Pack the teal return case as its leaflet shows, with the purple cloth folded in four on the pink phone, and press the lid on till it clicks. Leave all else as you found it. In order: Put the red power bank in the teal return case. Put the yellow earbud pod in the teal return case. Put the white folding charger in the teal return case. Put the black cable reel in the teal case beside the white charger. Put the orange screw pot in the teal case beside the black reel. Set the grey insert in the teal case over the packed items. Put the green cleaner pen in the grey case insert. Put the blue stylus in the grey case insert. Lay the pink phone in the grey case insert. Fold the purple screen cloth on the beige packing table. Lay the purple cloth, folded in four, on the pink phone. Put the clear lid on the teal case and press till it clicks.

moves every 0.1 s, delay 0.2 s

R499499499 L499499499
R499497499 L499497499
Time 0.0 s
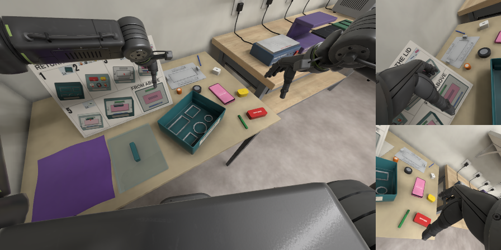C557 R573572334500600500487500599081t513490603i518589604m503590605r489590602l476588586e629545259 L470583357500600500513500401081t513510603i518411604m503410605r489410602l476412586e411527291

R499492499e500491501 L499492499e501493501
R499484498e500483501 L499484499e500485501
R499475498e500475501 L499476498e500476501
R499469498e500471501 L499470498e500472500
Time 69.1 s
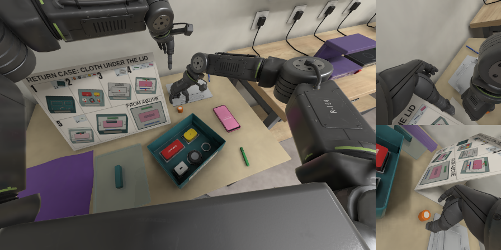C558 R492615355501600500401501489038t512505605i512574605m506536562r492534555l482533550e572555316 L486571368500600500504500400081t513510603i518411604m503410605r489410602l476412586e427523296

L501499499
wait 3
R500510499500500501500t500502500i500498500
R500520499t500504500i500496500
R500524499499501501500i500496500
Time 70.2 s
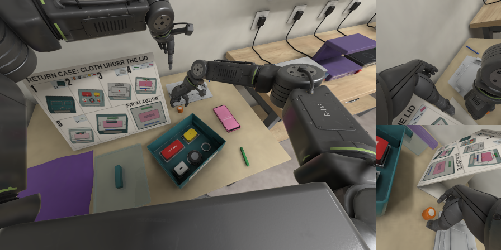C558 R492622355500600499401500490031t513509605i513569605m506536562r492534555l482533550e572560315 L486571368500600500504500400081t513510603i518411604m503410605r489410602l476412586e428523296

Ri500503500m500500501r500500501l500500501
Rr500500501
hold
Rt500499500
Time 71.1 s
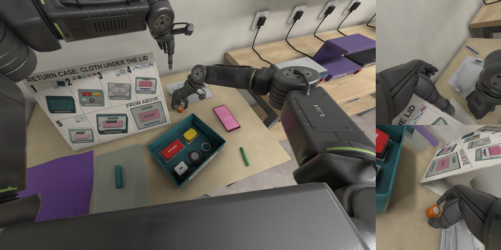C558 R492626355500600499401500490023t513515605i513564605m506536563r492534556l482533550e571561315 L486571368500600500504500400081t513510603i518411604m503410605r489410602l476412586e428523296

Rt500504500i500495500
Rt500505500i500495500
Rt500505500i500495500
Rt500503499i500497499
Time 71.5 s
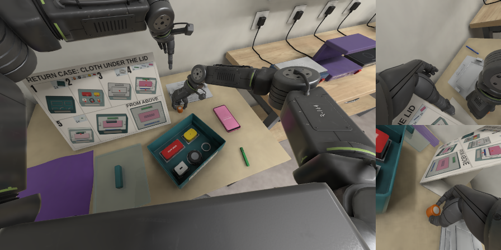C558 R492626355500600499401500490015t513520605i513558605m506536563r492534556l482533550e571561315 L486571368500600500504500400081t513510603i518411604m503410605r489410602l476412586e428523296

R500500499t501511497i502488497m500500498r500500498l500500498
Rt502520493i503481493m500500497
Rt502522492i503479492r500500497l501500498
R500497499t502522493i503478492m500500497l501501498
R500487499r500500498
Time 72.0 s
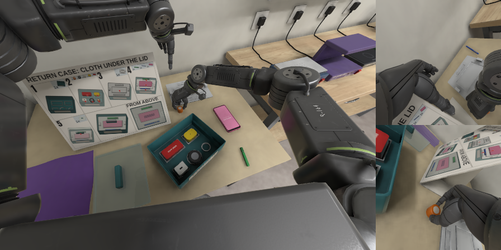C558 R492626355500600499401500490012t513522604i513556605m506536561r492534554l482533549e571561315 L486571368500600500504500400081t513510603i518411604m503410605r489410602l476412586e428523296

R500475499m500500497r500500498l500500498
R500460498r500500498l500500498
R500450497
R503446493m500500497r500500498l500500498e509471500
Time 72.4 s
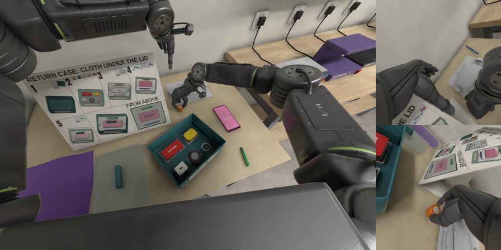C558 R493622355500600499401500490012t513522604i513556605m506536558r492534552l482534547e572559315 L486571368500600500504500400081t513510603i518411604m503410605r489410602l476412586e428523296

R508452486500499500500e516473496
R517468470e530479490
R525483455m500501499r500501498l500501499e541484484
R531494444
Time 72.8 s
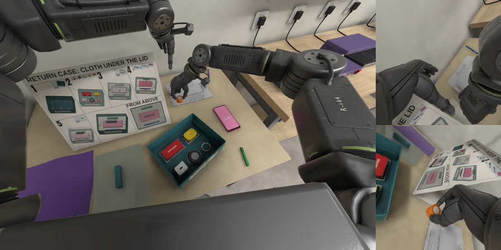C558 R494605353500600500401500490012t513522604i513556605m506537554r492534549l482534544e576549315 L486571368500600500504500400081t513510603i518411604m503410605r489410602l476412586e428523296

R534497441
R534498440
R533499440499499500500e543494470
R533499440m500500499r500501499l500501499
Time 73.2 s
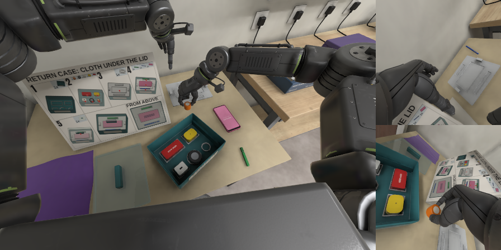C558 R503600336499600501401499489012t513522604i513556605m506537553r492534548l482534543e592544308 L486571368500600500504500400081t513510603i518411604m503410605r489410602l476412586e428523296

R532500441
R528505449
R522512459
R513524475
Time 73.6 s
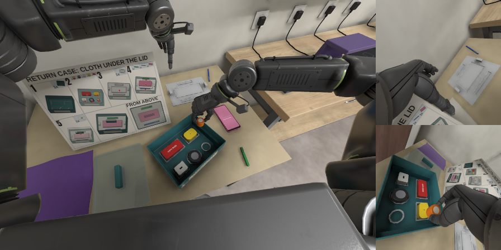C558 R515600315499600501401499489012t513522604i513556605m506537553r492535547l482535543e607542296 L486571368500600500504500400081t513510603i518411604m503410605r489410602l476412586e428523296

R505534488 L499500499
R500539496
R499537498e493512508
R499526498
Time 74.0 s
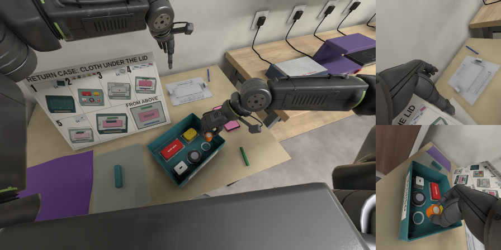C557 R521607305499600500401499489012t513522604i513556605m506537552r492535547l482535542e613547290 L486570368500600500504500400081t513510603i518411604m503410605r489410602l476412586e427523297

R500513498
hold
hold
R499500500
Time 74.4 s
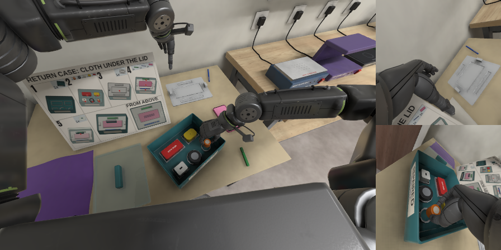C558 R521618305499600499401499488012t513522604i513556605m506537552r492535547l482535542e612550292 L486571368500600500504500400081t513510603i518411604m503410605r489410602l476412586e428523296

hold
hold
hold
R499507499
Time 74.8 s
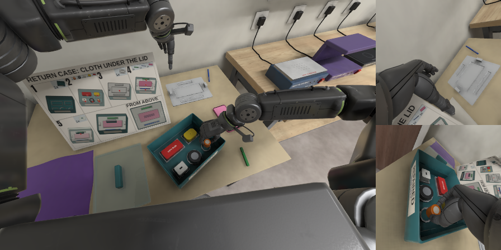C557 R521618305499600500401499488012t513522604i513556605m506537552r492535547l482535542e612550292 L486571368500600500504500400081t513510603i518411604m503410605r489410602l476412586e427523297

R499514499
R499516499
R500513499
R500509499
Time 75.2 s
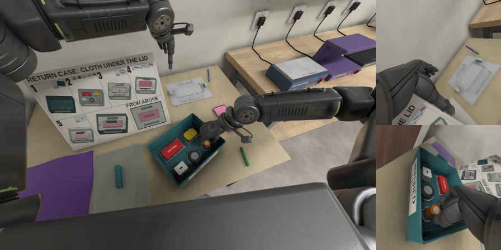C557 R521621305499600500401499488012t513522604i513556605m506537552r492535547l482535542e612551293 L486571368500600500504500400081t513510603i518411604m503410605r489410602l476412586e428523297

R500508498
hold
R499502499
hold
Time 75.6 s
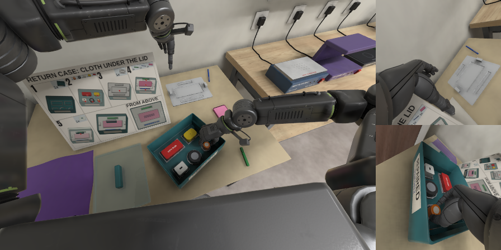C557 R521625305499600500401499488012t513522604i513556605m506537552r492535547l482535542e611553293 L486571368500600500504500400081t513510603i518411604m503410605r489410602l476412586e428523297

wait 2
Lm500501500
Li498500500m500513500r500507501l500501501
Li497500500m500540488r500532497l501517506
Li496500500m501546471r501553476l505544499
Li497500500m502534461r502545460l506552476
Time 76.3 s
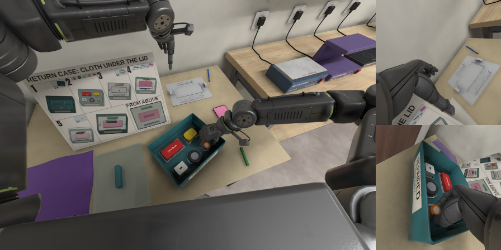C557 R521625305499600500401499488012t513522604i513556605m506537552r492535547l482535542e611554293 L486571368500600500504500400081t513510603i517411604m503414605r489412602l476412586e428523297

Lm502514470r501521460l504533460
Lr501503477l501509469
Lr500500492l500500487
Lm500500499r500500497l500500496
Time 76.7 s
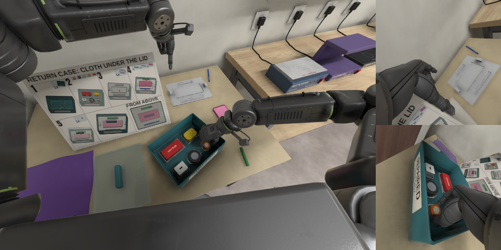C557 R521625305499600500401499488012t513522604i513556605m506537552r492535547l482535542e611554293 L486571368500600500504500400061t513510603i513411604m505463567r491467565l482468565e428523297

Rt500512497i501489497 Lt500495501i500505501l500500497
Rt501500500i500499500 Lt500489501i500511501
Rt500499500i500501500 Lt500488501i500512501
Rt500499500i500501500 Lt500488500i500513500
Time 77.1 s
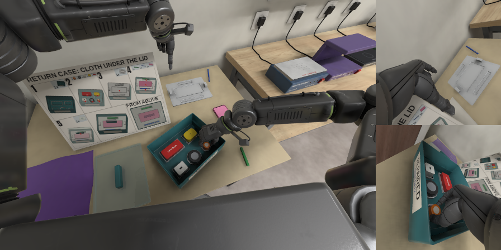C557 R521625305499600500401499488012t513522604i513556605m506537552r492535547l482535542e611554293 L486571368500600500504500400059t513509604i513413604m505463563r491467556l482467551e428523297

Rt500498500i501502500 Lt500488500i500506500
Rt500498500i500502500 Lt500495500i500505500
Rt500495500i500504500m500499504r500500501l500499503 Li500501500
Rt500497500m500499506r500499505l500499502 Lt500490499i500512499m500500499r500500499l501500499
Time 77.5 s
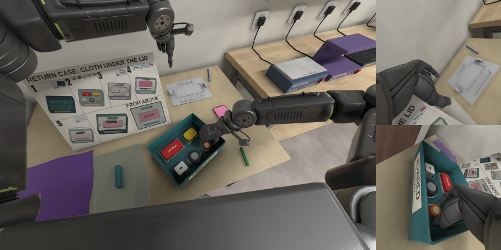C557 R521625305499600500401499488016t513519605i513559605m506537552r492535547l482535542e611554293 L486571368500600500504500400035t513494605i513428605m505463563r491467556l482467550e428523297

Rm500499506r500499504l500499503 Lt500499500i500502500m499500500r500499500l501500500
Rm500500505l501498503 Lt500492499i500509499m500500499
R499493499m500500504r500499504l501498503 Lt500502500i500497500m500500501r500500501
R499482499l501499503
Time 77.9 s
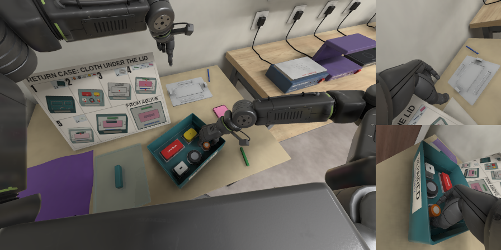C557 R521625305499600500401499488021t513516605i513562605m506536558r492534550l481534545e611554293 L486571368500600500504500400025t513487604i513436605m505463562r491466555l482467550e428523297

R499468499r500500504
R500456499r500500502
R500452503500501500500l500500501e506480493
R500457511499505500500l500500501e503481496
